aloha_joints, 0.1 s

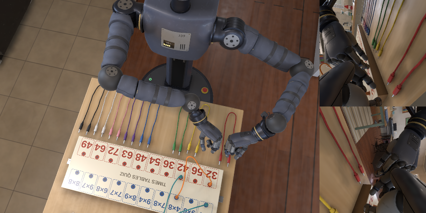R joints 99 -3 -101 91 45 -46 19, 521 228 69, 66 2 -75, 4 100 6, 10, tips 15 30 124, 15 64 125, 6 44 74, -10 41 66, -22 39 60. L joints 21 74 -13 110 106 -54 -87, 524 325 66, 66 -5 -75, 1 100 -6, 9, tips 15 -30 124, 15 -64 125, 6 -43 74, -10 -40 66, -21 -39 59. Torso joints 645. Base. Camera 854 121 1291, -36 -10 -93, -23 97 -1
[0.358, 1.283, -0.222, 1.917, 1.858, -0.947, -1.511, 0.10, 0.015, -0.030, 0.124, 0.015, -0.064, 0.125, 0.006, -0.043, 0.074, -0.010, -0.040, 0.066, -0.021, -0.039, 0.059, 1.724, -0.055, -1.771, 1.594, 0.791, -0.799, 0.338, 0.10, 0.015, 0.030, 0.124, 0.015, 0.064, 0.125, 0.006, 0.044, 0.074, -0.010, 0.041, 0.066, -0.022, 0.039, 0.060, 0.645, 0.000, 0.000, 0.000]

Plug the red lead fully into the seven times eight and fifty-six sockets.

[0.310, 1.286, -0.208, 1.921, 1.866, -0.917, -1.561, 0.10, 0.014, -0.030, 0.124, 0.015, -0.064, 0.125, 0.006, -0.044, 0.074, -0.010, -0.041, 0.065, -0.021, -0.039, 0.059, 1.657, -0.076, -1.739, 1.565, 0.752, -0.829, 0.285, 0.10, 0.015, 0.030, 0.124, 0.015, 0.065, 0.125, 0.006, 0.044, 0.073, -0.010, 0.041, 0.066, -0.021, 0.039, 0.060, 0.645, 0.000, 0.000, 0.001]
